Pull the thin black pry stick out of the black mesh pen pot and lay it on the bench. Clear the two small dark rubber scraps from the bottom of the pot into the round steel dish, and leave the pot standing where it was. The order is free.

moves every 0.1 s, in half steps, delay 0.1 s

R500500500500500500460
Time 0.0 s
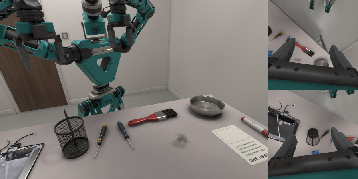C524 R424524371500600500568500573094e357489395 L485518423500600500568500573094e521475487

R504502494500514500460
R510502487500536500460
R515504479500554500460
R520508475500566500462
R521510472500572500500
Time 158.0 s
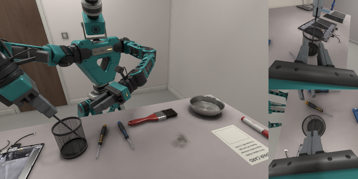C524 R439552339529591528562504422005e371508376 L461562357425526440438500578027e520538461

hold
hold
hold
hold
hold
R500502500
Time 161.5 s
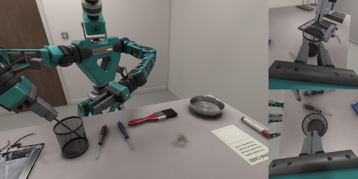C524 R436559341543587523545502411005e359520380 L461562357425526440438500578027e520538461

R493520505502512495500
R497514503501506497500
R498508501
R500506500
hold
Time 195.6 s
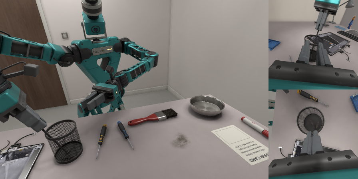C524 R432559331529593522558501419005e372501378 L454559358449508414414500551022e524545465

hold
R504498509500488500500
R505496517500474500500
R505498524500472500500
R505502524502472499500
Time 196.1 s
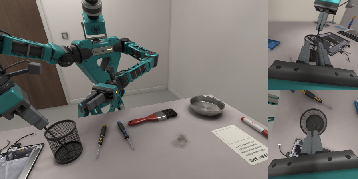C524 R433558335526593526569501428005e373500378 L454559358449508414414500551022e524545465

R509504516502472499500
R511506506500476500500
R508506499500486500500
R505502496
R505500496
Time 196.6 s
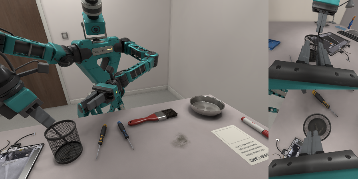C524 R435559336521593531581501441005e377500376 L454559358449508414414500551022e524545465

R505500496
R498496494
R491494493
R486494482
R485496469
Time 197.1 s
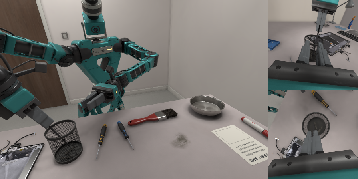C524 R433558333521593531581501441005e378500376 L454559358449508414414500551022e524545465

R489500468
R493504473498498501500
R498504484
R499506492
hold
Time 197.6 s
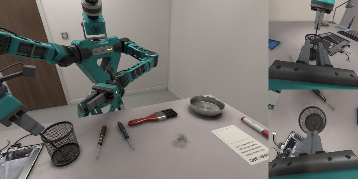C524 R432559328521593530581501442005e382500374 L454559358449508414414500551022e524545465

hold
hold
R507494506493494505500
R512490508487488510500
R511490506485486510500
R505496502486486508500
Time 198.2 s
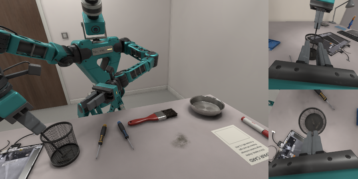C524 R433558329515596525584501446005e383497375 L454559358449508414414500551022e524545465

R502502499489490504500
R502506499494494502500
hold
R500502500
hold
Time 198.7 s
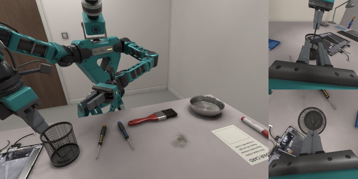C524 R434558329510598520588501452005e383496375 L454559358449508414414500551022e524545465

hold
R499500496504496499500
R498502494509494496500
R500504494511496496500
R500502496512498493500
R499502496512500493500
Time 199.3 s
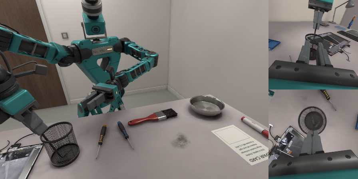C524 R434559328512596526589501455005e386499374 L454559358449508414414500551022e524545465

R499504498511500496500
R501504504507500497500
R503500507504500499500
R503496507
R501494504502498499500
